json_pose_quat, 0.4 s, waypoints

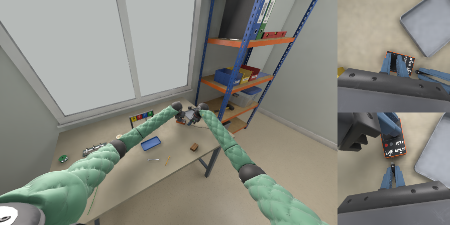R 936 -2 777, 9 41 -91, 98 -21 0, 10. L 979 90 793, 47 -9 -88, -18 -98 0, 16. Camera 147 18 1479, 78 16 -60, 20 -98 0
{"right": {"position": [0.936, -0.002, 0.777], "rotation": [0.136, -0.761, -0.612, -0.168], "gripper": 0.010}, "left": {"position": [0.979, 0.090, 0.793], "rotation": [0.023, 0.965, -0.086, 0.248], "gripper": 0.016}}

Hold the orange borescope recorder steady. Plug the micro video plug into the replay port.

{"right": {"position": [0.960, -0.007, 0.778], "rotation": [0.136, -0.760, -0.613, -0.167], "gripper": 0.000}, "left": {"position": [0.979, 0.091, 0.779], "rotation": [0.024, 0.966, -0.086, 0.242]}}
